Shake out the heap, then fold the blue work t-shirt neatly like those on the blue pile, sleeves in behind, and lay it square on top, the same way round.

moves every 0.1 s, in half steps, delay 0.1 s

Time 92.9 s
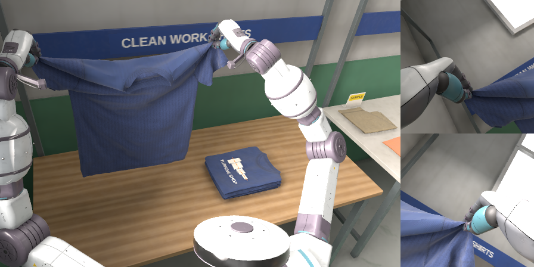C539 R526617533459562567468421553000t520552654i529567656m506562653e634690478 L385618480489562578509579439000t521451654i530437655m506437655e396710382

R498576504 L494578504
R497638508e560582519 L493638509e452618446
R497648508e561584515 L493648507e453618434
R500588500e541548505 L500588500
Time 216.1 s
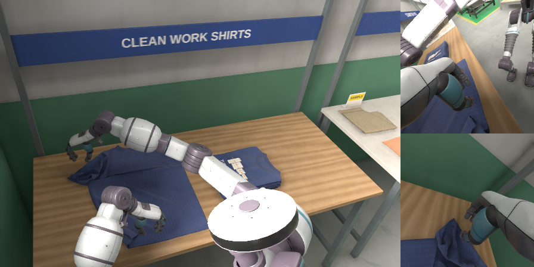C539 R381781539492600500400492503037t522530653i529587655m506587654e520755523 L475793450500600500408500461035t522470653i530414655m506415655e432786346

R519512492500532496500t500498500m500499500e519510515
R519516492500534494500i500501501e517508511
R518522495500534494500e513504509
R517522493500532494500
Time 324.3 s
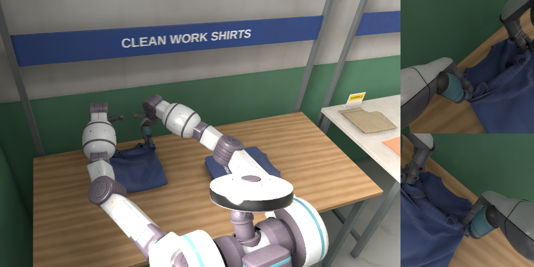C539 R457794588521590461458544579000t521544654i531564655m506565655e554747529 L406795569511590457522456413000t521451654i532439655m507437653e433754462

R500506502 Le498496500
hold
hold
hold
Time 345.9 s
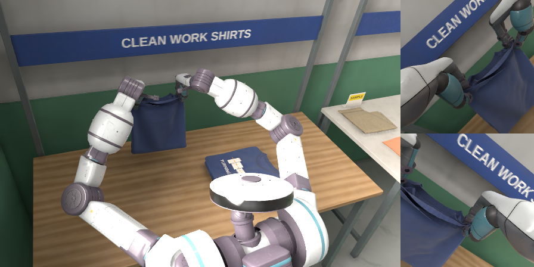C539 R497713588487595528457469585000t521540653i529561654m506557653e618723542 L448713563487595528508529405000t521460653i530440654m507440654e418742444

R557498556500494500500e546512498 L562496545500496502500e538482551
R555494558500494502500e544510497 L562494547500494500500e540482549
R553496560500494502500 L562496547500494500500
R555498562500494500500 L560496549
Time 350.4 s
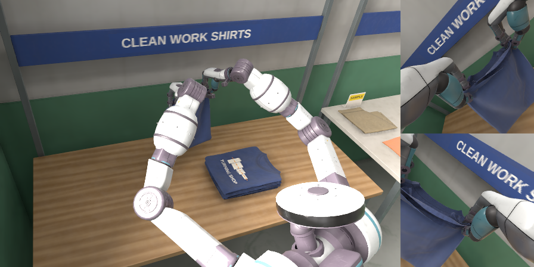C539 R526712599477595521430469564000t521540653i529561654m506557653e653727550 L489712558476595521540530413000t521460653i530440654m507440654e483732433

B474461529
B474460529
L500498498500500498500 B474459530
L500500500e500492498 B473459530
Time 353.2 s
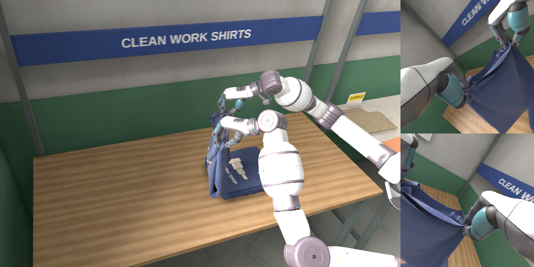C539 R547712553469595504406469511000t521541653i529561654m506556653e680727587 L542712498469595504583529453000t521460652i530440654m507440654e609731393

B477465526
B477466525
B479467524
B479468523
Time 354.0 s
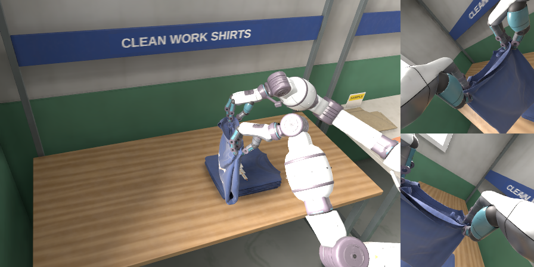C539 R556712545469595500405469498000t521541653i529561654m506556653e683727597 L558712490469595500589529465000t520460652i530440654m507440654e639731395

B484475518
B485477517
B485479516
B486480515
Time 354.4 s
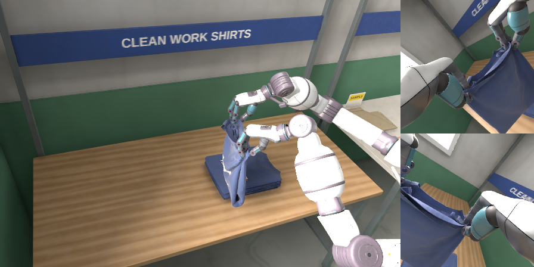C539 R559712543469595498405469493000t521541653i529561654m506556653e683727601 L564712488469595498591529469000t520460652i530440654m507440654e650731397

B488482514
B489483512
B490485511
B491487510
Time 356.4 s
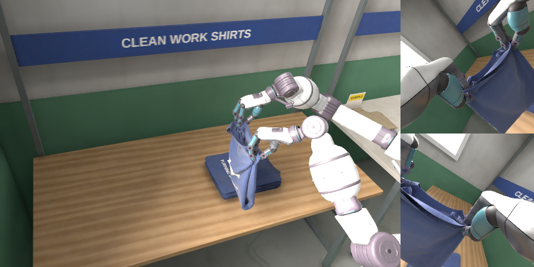C539 R564712539469595496406469486000t521541653i529561654m506556653e683727606 L573712484469595496593529476000t520459652i530440654m507440654e666731400

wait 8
R489500509 L493500511500498500500
R476500520500498500500 L484500521
R461504533498496502500 L471502536498496502500
R451506544498494502500 L463504545498494502500
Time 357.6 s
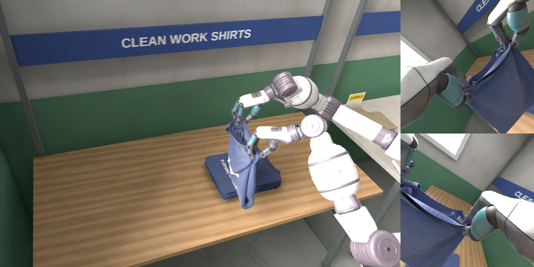C539 R562712540469595495406469486000t521541653i529561654m506556653e683727606 L572712486469595496593529477000t520459652i530440654m507440654e666731403

R448506546498492502500 L464506551498494502500
R448506546498494504500 L464506551498494504500
R449508544498494504500 L466506551498492504500
R449510544498494504500 L468508549498492504500
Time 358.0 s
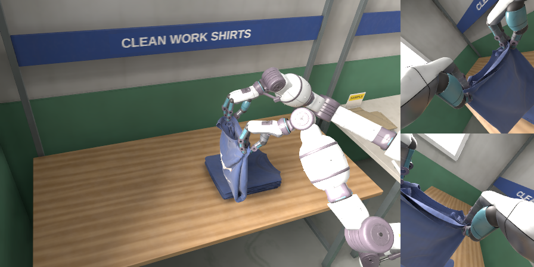C539 R552713549468595493407467482000t521541653i529561654m506556652e681728603 L565713496469595493593530480000t520459652i530440654m507440654e664728414

R451510546498492504500e489498483 L468510551498494504500
R454514548500492504500e489494483 L468512551498494504500
R453516544500492504500 L470514553498494504500
R455520542498494504500 L474518550498494504500
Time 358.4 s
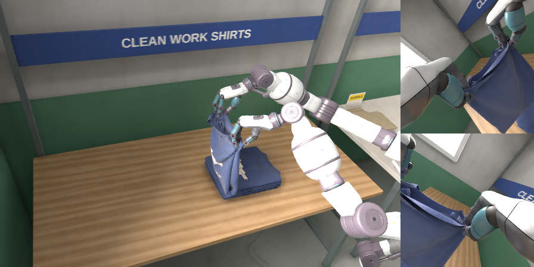C539 R541715559467594490409465477000t521541653i529561654m506556652e678728599 L558715506467594490594531485000t520459652i530440654m507440654e663726427

R461520539498494504500 L475522544496494504500e504490548
R468520533498494504500 L481522538496494504500e505484536
R476516524 L486514527e506482522
R483510517500498502500 L491508519500498502500e503482516
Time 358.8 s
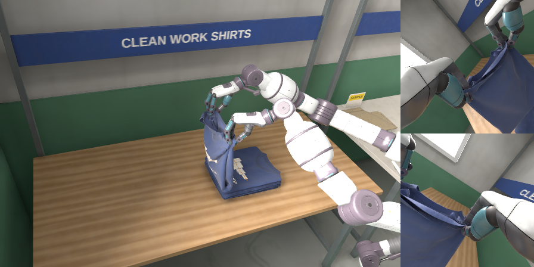C539 R533719567466593487411463473000t521541653i529561654m506556652e675728594 L552720515466593487594533488000t520459652i530440654m507440654e664723438

L497504508
L498504502
R498496500
L502498500
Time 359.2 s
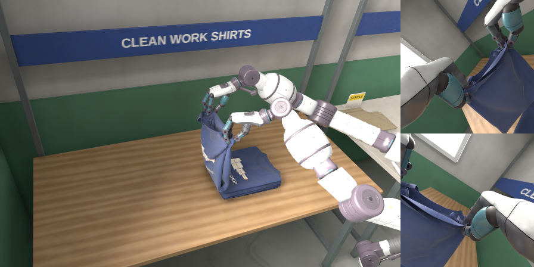C539 R531721569465593487412463472000t521541653i529561654m506556652e674728592 L551721518465593486594533489000t520459652i530440654m507440654e665721440

hold
hold
hold
hold
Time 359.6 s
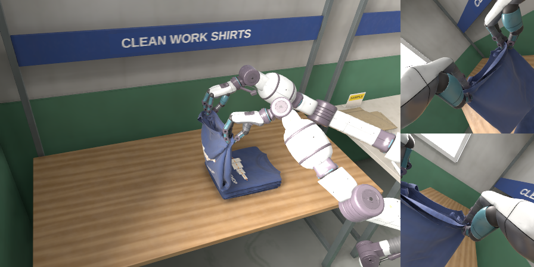C539 R531721569465593487412463472000t521541653i529561654m506556652e674728592 L551721518465593487594534489000t520459652i530440654m507440654e665721440

hold
hold
hold
hold
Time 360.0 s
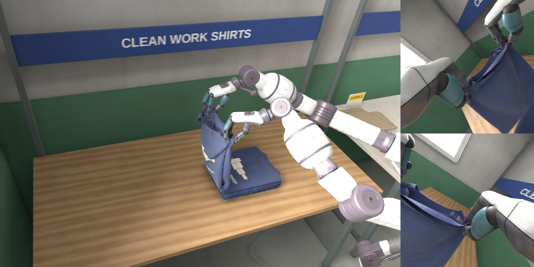C539 R531721569465593487412463472000t521541653i529561654m506556652e674728592 L551721518465593487594534489000t520459652i530440654m507440654e665721440

hold
hold
hold
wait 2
R494500500500498500500 L498502500500498500500
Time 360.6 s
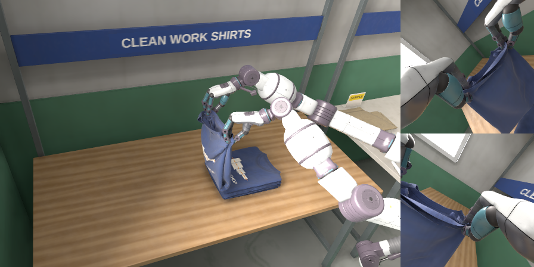C539 R531721569465593487412463472000t521541653i529561654m506556652e674728592 L551721518465593487594534489000t520459652i530440654m507440654e665721440

R488502499498496500500 L494504500e502492504
R480506496498494502500 L490506503498496502500e503482508
R476508496500494502500 L490508503498494502500e505482508
R478516498500494502500 L492514503498494502500e501492510
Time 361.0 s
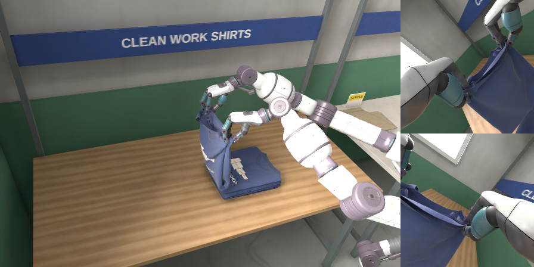C539 R528721568465592485413462469000t521541653i529561654m506556652e673726588 L550721518465592485593534491000t520459652i530440654m507440654e665719441

R480508498498496502500 L492508505498496502500
R486514499498496502500 L496512502498498502500
R490512497e497498486 L496512504498498502500e502488500
R494512500500498504500e496506500 L496512500498498502500e504482494
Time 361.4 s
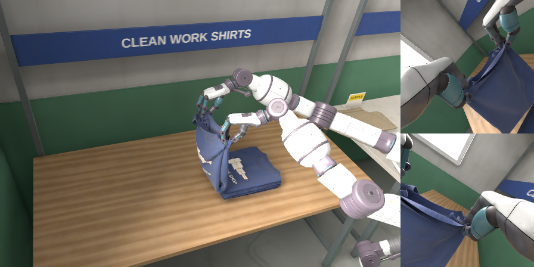C539 R524724568464592482414460467000t521541653i529561654m506556652e669725581 L549724519464592483593535493000t520459652i530440654m507440654e665718443

R498512500e501516508 L500512500498498502500e504486494
R502516502498500502500 L504516502498500502500e499496490
R504520504498500502500 L504520502e501500486
R504514504 L506514502500502502500e497498484
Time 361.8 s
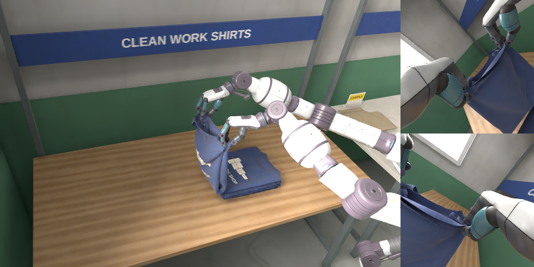C539 R524727568463591482415459467000t521541653i529561654m506556652e670728582 L549728519463591481593537493000t520459652i530440654m507440654e666716442

R510518503498500502500 L510518501500500502500e497508484
R512514503498502502500 L510514501498502504500e497508482
R514516505498502502500 L508518501e497512486
R510512503 L506512502e499506488
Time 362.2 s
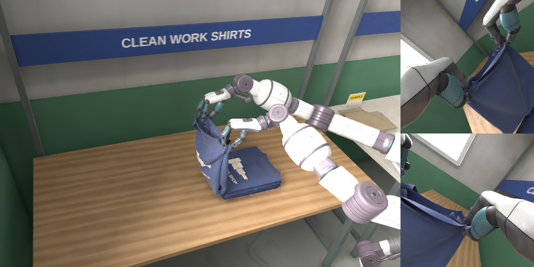C539 R525731568461590482416457468000t521541653i529561654m506556652e672733589 L550731519460590481592539492000t520459652i530440654m507440654e665717438

R508510503 L506510502
R504504502
L502500498500500500500
hold
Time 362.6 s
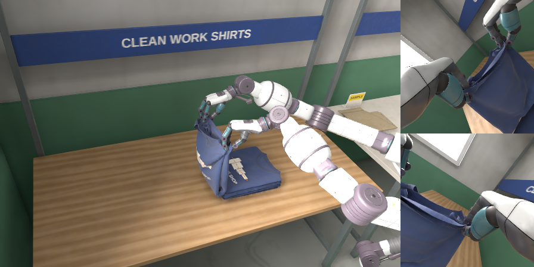C539 R527732569461590481416457468000t521541653i529561654m506556652e674737593 L551732519460590481592539491000t520459652i530440654m507440654e665718437

hold
L500500500
hold
R502500502 L502500502
R514500505500500502500 L512500505500502502500
R527500510498502504500 L527502508498502504500
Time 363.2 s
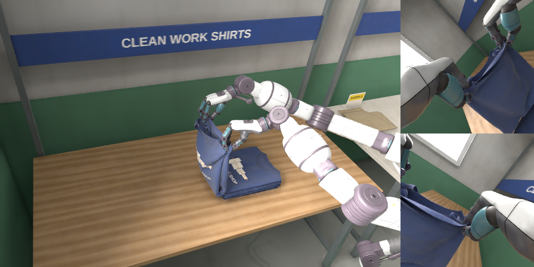C539 R527732569461590481416457468000t521541653i529561654m506556652e674737593 L551732519460590481592539491000t520459652i530440654m507440654e665718437

R546502518496502506500 L543504515496502506500
R560504523497500508500 L556504522497502508500
R566510527497500508500 L562508523497500508500e500498478
R564512525495500508500e564538579 L560510521497500508500e500496480
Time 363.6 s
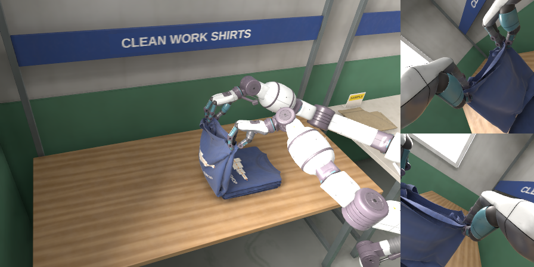C539 R535733572457588481417453469000t521541653i529561654m506556652e682744605 L559733522456588481590543489000t520459652i530440654m507440654e665719432

R562516523495500508500 L558514521496500506500
R562516523497502508500 L556516520496502506500
R562518523497502508500 L556518520496502506500e499502492
R560520523495500508500 L556520520497500508500e501498492
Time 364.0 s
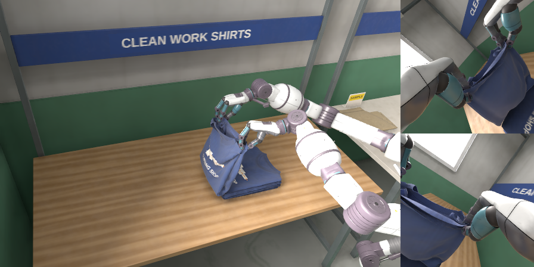C539 R548736577451585480420447472000t521541653i529561654m506556653e695751620 L570736526450584479587548488000t520459652i530440654m507440654e664720428

R560524525495500508500 L558524521497500508500
R560530525495502508500 L556530524497500508500
R558534523495502508500 L554532520497500508500
R556538522497500508500e576512548 L554538520496500506500
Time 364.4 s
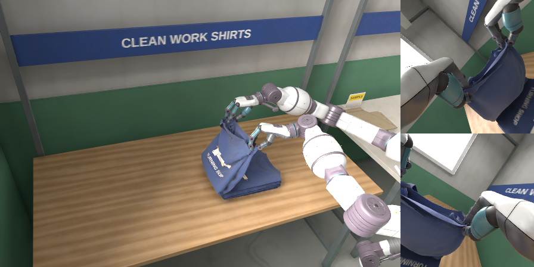C539 R560740581445580478424441474000t521541653i529562654m506556653e709757632 L582740530445580478583554486000t520459652i530440654m507440654e664721427

R554540522496500506500 L552540518496500506500
R554542522496500506500 L550542520497500508500e499510508
R550544520496500506500 L548544518497500508500
R546546518497500508500 L543544517496500506500
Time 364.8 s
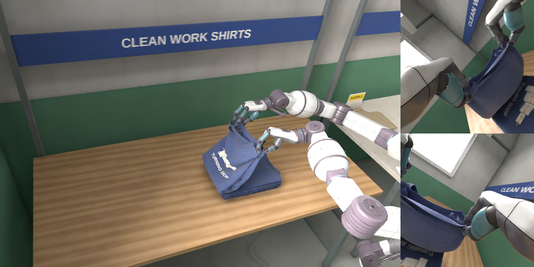C539 R571748585440577477427436477000t521541653i529562654m506556653e724759641 L592748534440576477580558485000t520459652i530440654m507440654e664724428

R543550517496500506500 L541548515496500504500
R543554517496500506500 L539552515496500504500e497520516
R541556517496502506500 L539556515496500506500e497522518
R539558515496500506500 L537558513496500506500e497524516
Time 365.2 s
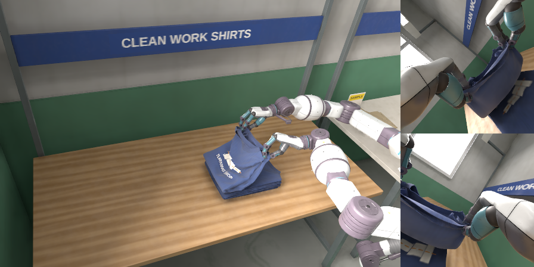C539 R580758588436573475430432478000t521541653i529562654m506556653e737759647 L601758537436573476577561483000t520459652i530440654m507440654e663728431

R533554511498500504500 L531554512496500504500e497526518
R525548508498500504500 L525548508e499520512
R519538507 L519538507498500502500
R514526503 L512526505
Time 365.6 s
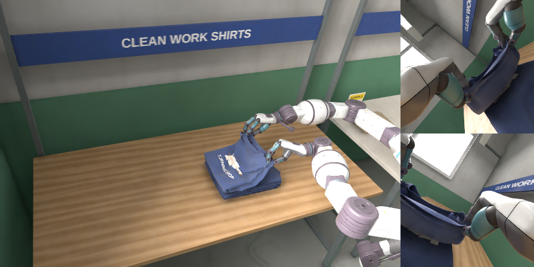C539 R587769591433570475433429480000t521541653i529562654m506556653e746759650 L608769540434570474575564481000t520459652i530440654m507440654e663733434

R508516501 L508516503
hold
hold
hold
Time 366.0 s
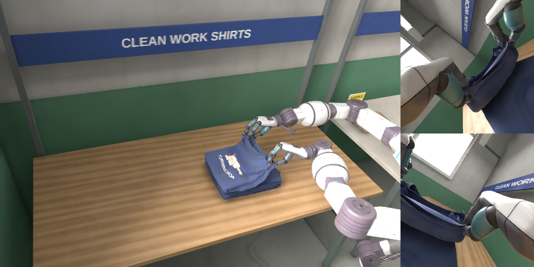C539 R588772591433569474433428480000t521541653i529562654m506556653e749759650 L609773540433570474574564481000t520459652i530440654m507440654e663735435

hold
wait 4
L500500500500500502500
hold
R502506500 L502506500502500500500
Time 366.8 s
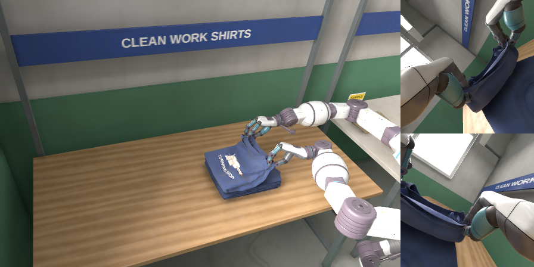C539 R588772591433570474433428480000t521541653i529562654m506556653e749759650 L609773540433569474574565481000t520459652i530440654m507440654e663735435

R508518503502500498500 L508518501502500496500
R512530505504500496500 L512530505504500496500
R515534507504498494500 L513534507504498494500e499520508
R512536505504498494500 L512536505504498494500e498520506
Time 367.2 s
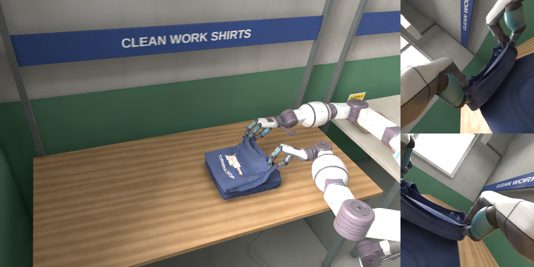C539 R590777592434571475432430479000t521541653i529562654m506556653e750758651 L611777541434571476575563482000t520459652i530440654m507440654e663737435

R512534505504498494500 L510536503504498494500e500522504
R510536501503498492500 L510536503506498494500e500526502
R510534503505498492500 L508534501505498492500e500524502
R508536501505498492500 L508534501505498492500
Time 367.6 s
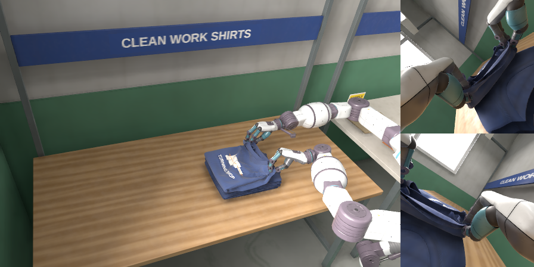C539 R593784593438575476429434476000t521541653i529562654m506556653e751757651 L613784542438575477578560485000t520459652i530440654m507440654e663742436

R506526504505498492500 L504526502506498494500
R504520502 L504520502504498494500
hold
hold
